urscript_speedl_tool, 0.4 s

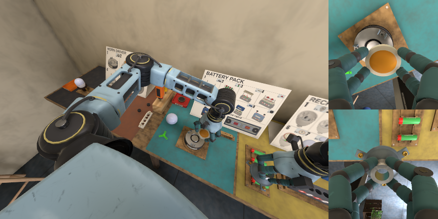R 348 419 70, 0 100 0, 90 0 -44, 10, tips 18 -15 129, 19 11 130, -19 11 130, -19 -13 130. L 195 481 249, 0 100 0, 56 0 -83, 43, tips 19 29 131, 19 -30 131, -19 -30 131, -19 30 131. Base. Head 41 50. Camera 617, 0 77 64, 100 0 0

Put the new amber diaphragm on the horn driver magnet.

speedl(in_tool([0.000, 0.001, 0.000, -0.01, 0.00, 0.00]), a=5) # right
rq_move(255) # right
set_thumb([0.000, 0.000, 0.000]) # right
set_index([0.000, 0.000, 0.000]) # right
set_middle([0.000, 0.000, 0.000]) # right
set_ring([0.000, 0.000, 0.000]) # right
speedl(in_tool([0.001, 0.001, 0.000, -0.01, 0.00, 0.00]), a=5) # left
rq_move(192) # left
set_thumb([0.000, 0.000, 0.000]) # left
set_index([0.000, 0.000, 0.000]) # left
set_middle([0.000, 0.000, 0.000]) # left
set_ring([0.000, 0.000, 0.000]) # left
set_base([-0.015, 0.081, 0.003])
set_head([0.00, 0.00])
